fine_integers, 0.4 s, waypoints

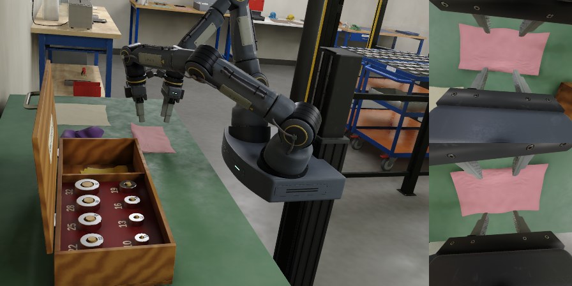R 374 -216 90, 13 0 -99, -1 -100 0, 54. L 464 -218 90, -17 0 -99, 1 100 0, 55. Base. Camera 723 1292 616, -32 -87 -37, -95 30 12
37358,-21617,9005,31338,-152,2037,5379,46408,-21830,9005,-167,-29726,-28,5518,0,0,0

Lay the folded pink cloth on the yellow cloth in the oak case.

37499,-21333,1646,31416,-160,1853,5457,46443,-21723,1616,-85,-29669,11,5517,-3,3,-1
